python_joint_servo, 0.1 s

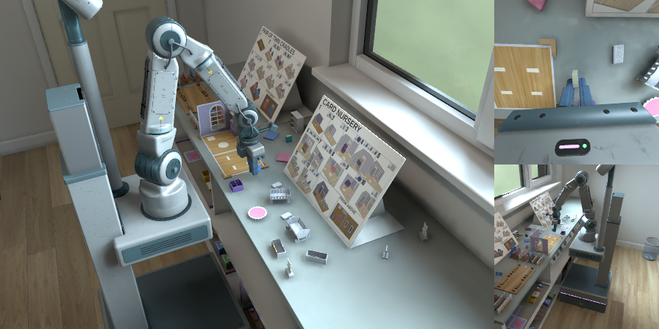R joints -35 10 -35 142 13 27 -16, 376 14 757, 7 1 -100, 10 -99 0, 9. Torso joints 341. Base. Camera -109 -1229 1710, 29 77 -57, 92 -38 -5
arm.servo_j([-0.619, 0.170, -0.611, 2.470, 0.229, 0.473, -0.286])
arm.gripper.move(0.009)
torso.move(0.341)
base.move(0.000, 0.000, 0.000)

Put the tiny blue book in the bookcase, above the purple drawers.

arm.servo_j([-0.768, 0.150, -0.594, 2.443, 0.159, 0.511, -0.035])
arm.gripper.move(0.007)
